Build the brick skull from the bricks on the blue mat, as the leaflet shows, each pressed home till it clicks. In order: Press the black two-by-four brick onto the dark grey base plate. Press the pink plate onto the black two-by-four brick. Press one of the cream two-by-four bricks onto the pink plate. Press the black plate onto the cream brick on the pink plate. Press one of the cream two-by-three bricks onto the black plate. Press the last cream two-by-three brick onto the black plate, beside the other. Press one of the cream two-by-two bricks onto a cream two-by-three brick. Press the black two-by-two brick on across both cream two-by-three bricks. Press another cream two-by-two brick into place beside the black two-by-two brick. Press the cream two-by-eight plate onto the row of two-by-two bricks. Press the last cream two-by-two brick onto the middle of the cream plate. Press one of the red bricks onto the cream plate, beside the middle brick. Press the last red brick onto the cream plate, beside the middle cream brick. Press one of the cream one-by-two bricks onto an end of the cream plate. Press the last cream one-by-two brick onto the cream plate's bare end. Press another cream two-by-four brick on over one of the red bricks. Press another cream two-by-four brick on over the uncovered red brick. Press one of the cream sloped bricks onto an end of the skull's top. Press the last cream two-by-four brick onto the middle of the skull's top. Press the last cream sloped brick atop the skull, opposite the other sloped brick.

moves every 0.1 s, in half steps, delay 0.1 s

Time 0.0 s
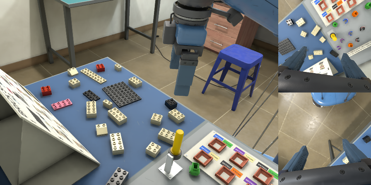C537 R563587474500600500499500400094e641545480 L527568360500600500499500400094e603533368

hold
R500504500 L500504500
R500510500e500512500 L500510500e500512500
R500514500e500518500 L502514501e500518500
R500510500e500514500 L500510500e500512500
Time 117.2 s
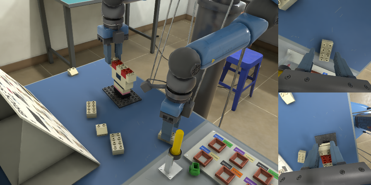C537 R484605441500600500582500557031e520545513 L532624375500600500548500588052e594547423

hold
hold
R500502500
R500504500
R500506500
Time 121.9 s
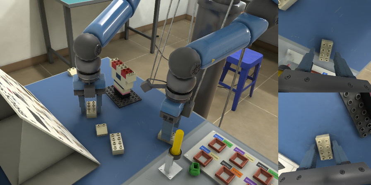C537 R470631402500600500598500519031e500543470 L532624375500600500548500588052e594547423

R500500500500500500469
hold
R500496500
R500484500
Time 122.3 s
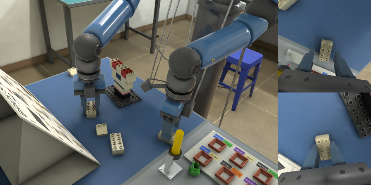C537 R469631402500600500598500519031e500543470 L532624375500600500548500588052e594547423

R501468502
R506450508500494500500
R512436518500488500500
R520422533500484500500
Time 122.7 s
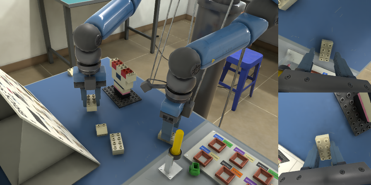C537 R471621404500600500597501523031e503545476 L532624375500600500548500588052e594547423

R529416550500480500500
R536418562501478498500
R541422568502478499500
R545432573502478501500
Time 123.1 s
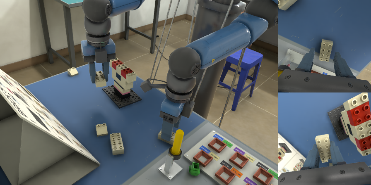C537 R478603416500600499593500537031e509547490 L532624375500600500548500588052e594547423

R548444578502478501500
R545466575501478498500
R538486563501480498500
R524506540502482501500
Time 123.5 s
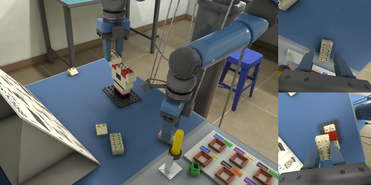C537 R487595432500600499586500552031e516547506 L532624375500600500548500588052e594547423

R511516520502486501500
R504514507
R502506501500498500500
R500500500
